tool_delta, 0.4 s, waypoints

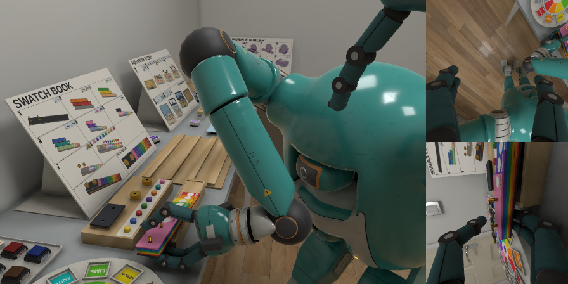R -100 372 495, -93 30 22, 30 95 -6, 38, tips 0 -27 146, 12 28 146, -12 27 147. L 178 85 293, 0 100 0, -56 0 83, 126, tips 0 75 145, 12 -74 147, -12 -74 147. Base. Camera 431, 0 36 93, 100 0 0

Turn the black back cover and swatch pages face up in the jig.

R500504501500500500498t500500500i500497500m500499500 L500500500500500500500 B500500500
